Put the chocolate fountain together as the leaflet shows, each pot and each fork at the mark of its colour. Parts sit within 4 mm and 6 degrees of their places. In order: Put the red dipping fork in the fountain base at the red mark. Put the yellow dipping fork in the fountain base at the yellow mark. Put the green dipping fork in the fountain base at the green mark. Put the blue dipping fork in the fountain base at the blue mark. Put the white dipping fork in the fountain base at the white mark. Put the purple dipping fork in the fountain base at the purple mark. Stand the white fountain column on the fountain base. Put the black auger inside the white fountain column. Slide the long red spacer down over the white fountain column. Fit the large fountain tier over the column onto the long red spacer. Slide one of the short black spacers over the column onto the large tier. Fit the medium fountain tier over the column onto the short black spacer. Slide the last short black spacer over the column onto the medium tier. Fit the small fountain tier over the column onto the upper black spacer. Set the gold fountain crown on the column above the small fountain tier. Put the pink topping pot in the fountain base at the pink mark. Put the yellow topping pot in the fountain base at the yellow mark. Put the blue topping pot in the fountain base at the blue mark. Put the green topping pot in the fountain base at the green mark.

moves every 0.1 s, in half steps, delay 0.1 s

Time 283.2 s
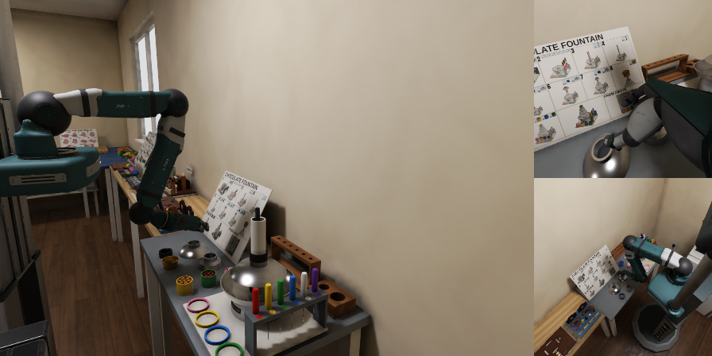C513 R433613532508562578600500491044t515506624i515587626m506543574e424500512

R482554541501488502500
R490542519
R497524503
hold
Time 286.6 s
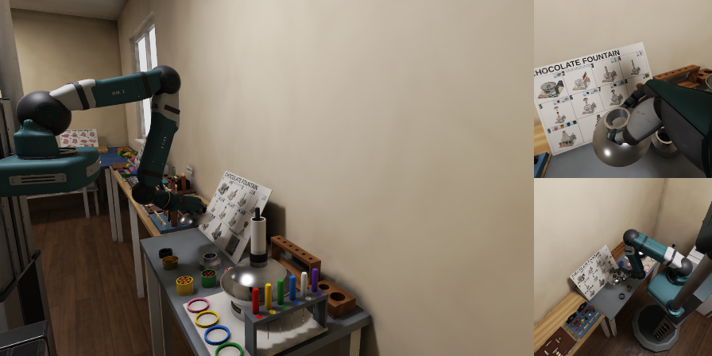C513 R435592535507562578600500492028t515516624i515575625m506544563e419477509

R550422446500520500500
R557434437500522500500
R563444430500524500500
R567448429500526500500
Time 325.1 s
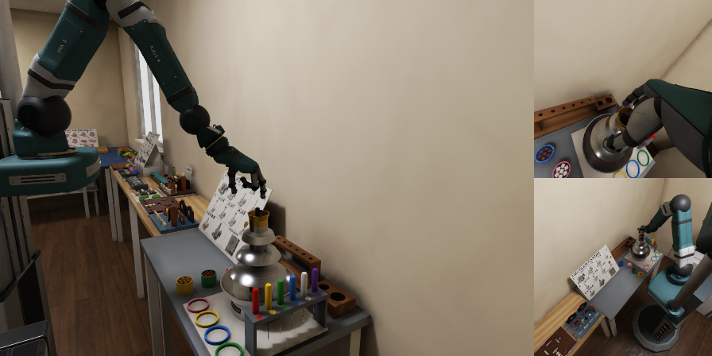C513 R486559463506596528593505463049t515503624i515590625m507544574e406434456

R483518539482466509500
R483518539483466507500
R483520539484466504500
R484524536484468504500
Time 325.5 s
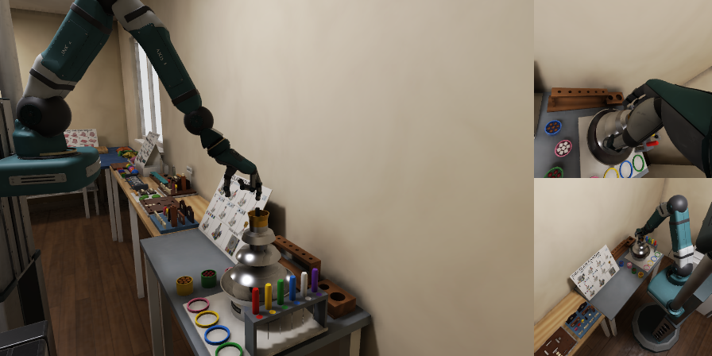C513 R482563470496599515599506486049t515503624i515590625m507544574e408436459

R484528536484468504500
R485530534484468502500
R485536534486468501500
R484540532486468501500
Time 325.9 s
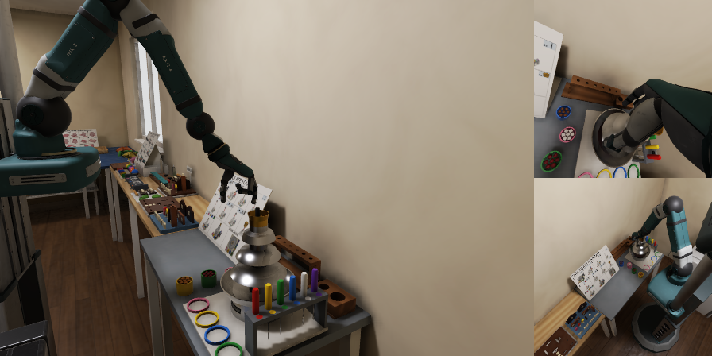C513 R479568475492600504600508506049t515503624i515590625m507544574e410437462

R484548532487468499500
R484554530487470499500
R484566530489472498500
R485574527489474498500
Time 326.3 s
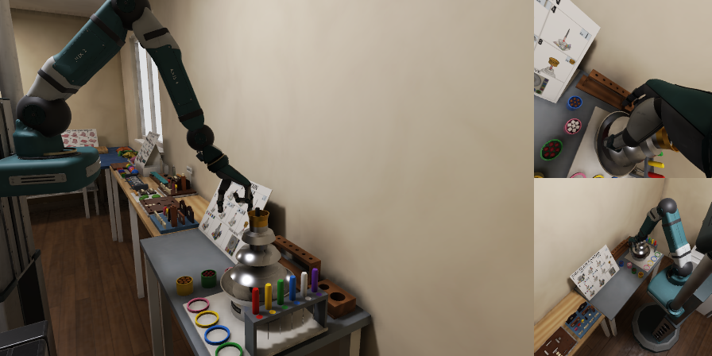C513 R475579481493599491595510529049t515503624i515590625m507544574e418445468

R486580525490476497500
R489582521492480497500
R491582516494484496500
R492580512495488498500
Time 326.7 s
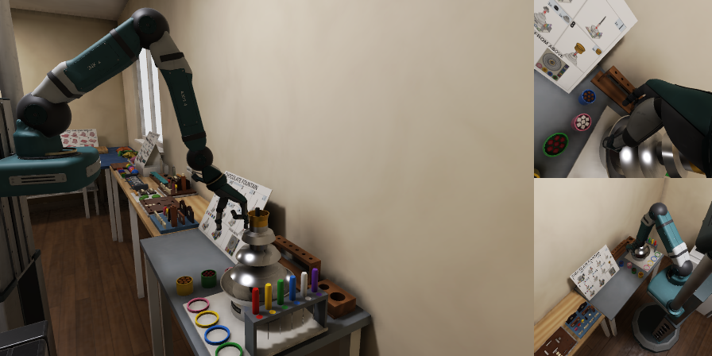C513 R473596486497598483589511544049t515503624i515590625m507544574e428458473

R495578510497490497500
R495576508497492499500
R496574506
R497570503499498498500
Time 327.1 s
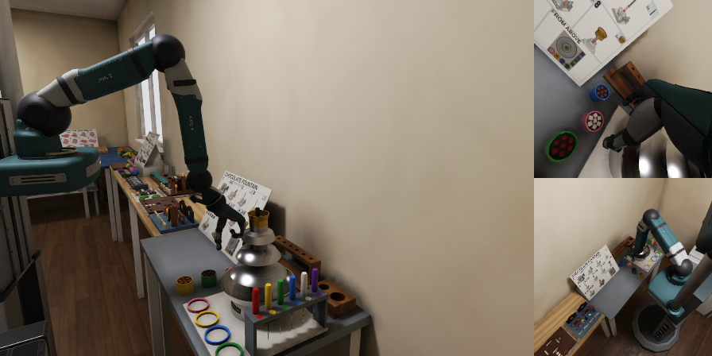C513 R472612487499598480586511549049t515503624i515590625m507544574e435472476

R499558503
R498544501
R500522500500500500500
R500508500
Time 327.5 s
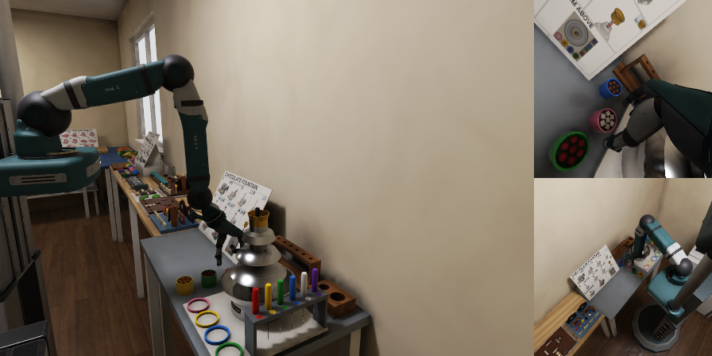C513 R471624488500598480586510550049t515503624i515590625m507544574e438481477

hold
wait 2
Rt501502500i500498500
Rt501507500i500492500m500500498
Rt501502500i500497500m499500500
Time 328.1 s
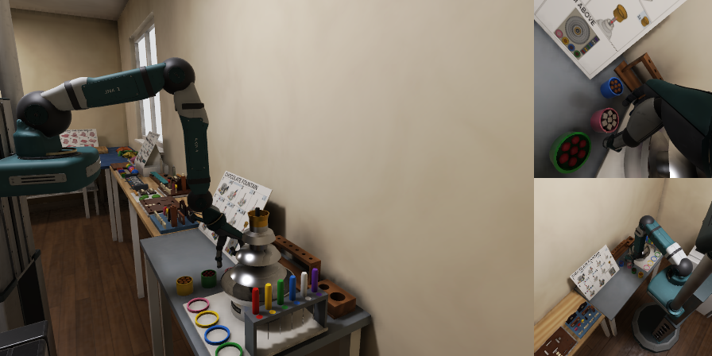C513 R472624488500598480586511550046t515505624i515588625m507544574e438481477

Rt500509500i500491500m500500498
R500512500t500499500i500502500m500500501
R500534500
R500546500
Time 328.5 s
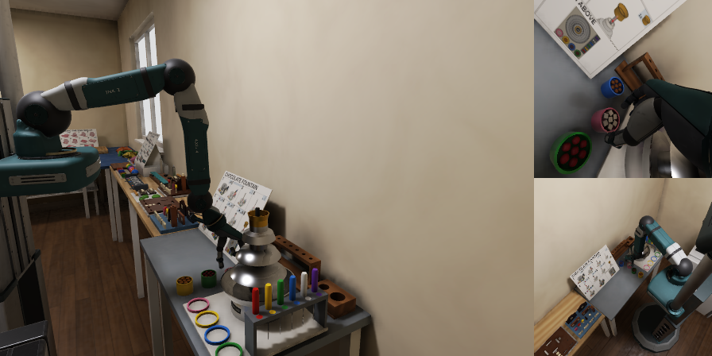C513 R471627488500598480586511550041t515508625i515585626m506544574e439484478

R500542500
R500526500
R500512500
hold
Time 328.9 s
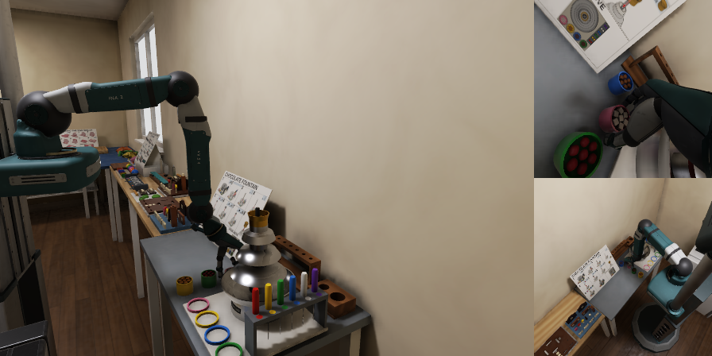C513 R472633488500598480586511550044t515507624i515587625m506544574e440490478

hold
hold
Rt500504500i500495500
hold
Rt500504500
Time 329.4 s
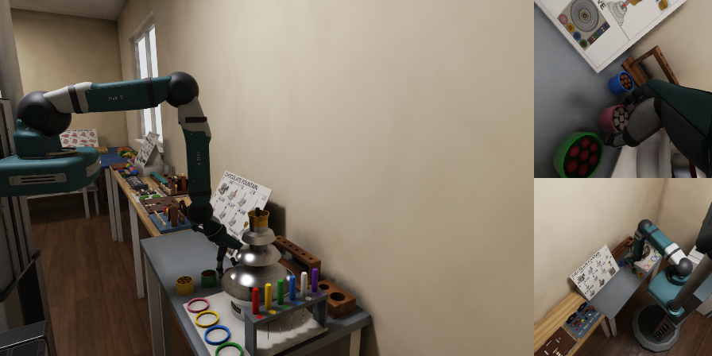C513 R472633488500598480586511550040t515509625i515583625m506544574e440490478

Rt500504500i500495500
Ri500495500
Rt500503500i500495500
Rt500503500i500495500
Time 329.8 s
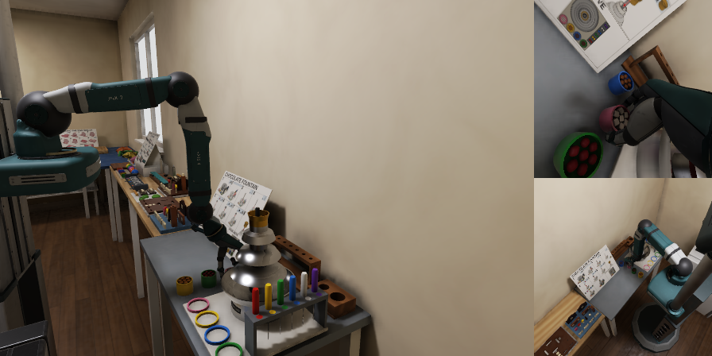C513 R472633488500598480586511550034t515513624i515579625m506544574e440490478

Rt500504500i500495500
Rt500504500i500499500
Ri500496500
Rt501509499i501490498m500500497
Rt501515498i502484497
Ri502484497m500500497
Rt501517497i502483497m500500497
